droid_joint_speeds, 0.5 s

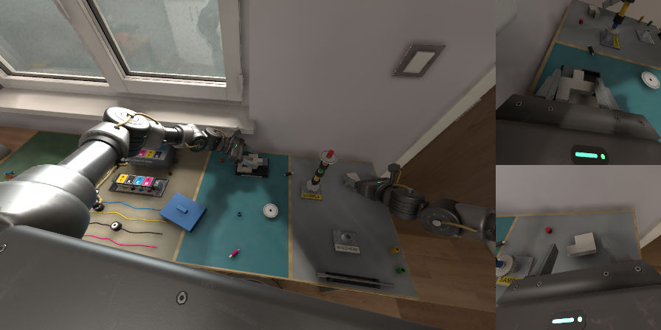R joints 71 56 -120 100 13 -27 -94, 605 -327 61, 77 27 -58, 33 -94 0, 82. L joints 71 25 -120 61 6 38 -112, 622 86 51, 8 -88 -48, -100 -10 0, 63. Torso joints 749. Base. Head 12 53. Camera 123 15 676, 59 12 -80, 21 -98 0

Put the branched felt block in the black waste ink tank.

[0.00, 0.00, 0.00, 0.00, 0.00, 0.00, 0.00, 0.25, -0.06, -0.04, 0.01, -0.10, 0.02, 0.04, -0.01, 0.52, 0.000, 0.000, 0.000, 0.000, 0.00, 0.00]
